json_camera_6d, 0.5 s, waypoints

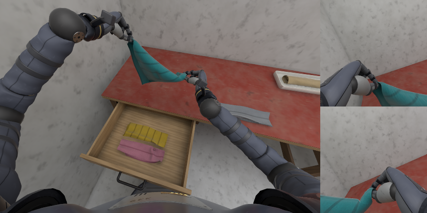R 116 -150 603, -64 -37 67, 65 -73 21, 0, tips 15 38 125, 17 52 126, 7 45 62, -10 43 56, -22 42 51. L -116 -263 495, 41 17 89, -12 98 -13, 0, tips 15 -43 124, 17 -53 125, 6 -45 63, -10 -43 56, -22 -42 51. Base. Head 0 54. Camera 1425, 0 -58 -81
{"right": {"position": [0.116, -0.150, 0.603], "rotation": [-0.412, -0.572, -0.709, 0.649, -0.731, 0.213], "gripper": 0.000, "thumb": [0.015, 0.038, 0.125], "index": [0.017, 0.052, 0.126], "middle": [0.007, 0.045, 0.062], "ring": [-0.010, 0.043, 0.056], "little": [-0.022, 0.042, 0.051]}, "left": {"position": [-0.116, -0.263, 0.495], "rotation": [0.903, 0.052, -0.427, -0.119, 0.984, -0.132], "gripper": 0.000, "thumb": [0.015, -0.043, 0.124], "index": [0.017, -0.053, 0.125], "middle": [0.006, -0.045, 0.063], "ring": [-0.010, -0.043, 0.056], "little": [-0.022, -0.042, 0.051]}, "base": [0.000, 0.000, 0.000], "head": [0.001, 0.948]}

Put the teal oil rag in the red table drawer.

{"right": {"position": [0.096, -0.198, 0.526], "rotation": [-0.813, -0.473, -0.340, 0.447, -0.881, 0.158], "gripper": 0.000, "thumb": [0.019, 0.067, 0.113], "index": [0.022, 0.024, 0.112], "middle": [0.007, 0.045, 0.062], "ring": [-0.010, 0.043, 0.056], "little": [-0.021, 0.041, 0.052]}, "left": {"position": [-0.176, -0.217, 0.586], "rotation": [0.665, -0.042, -0.745, -0.177, 0.961, -0.212], "gripper": 0.000, "thumb": [0.018, -0.068, 0.112], "index": [0.021, -0.027, 0.112], "middle": [0.006, -0.045, 0.063], "ring": [-0.010, -0.043, 0.056], "little": [-0.022, -0.042, 0.051]}, "base": [0.000, 0.000, 0.000], "head": [-0.001, 0.948]}
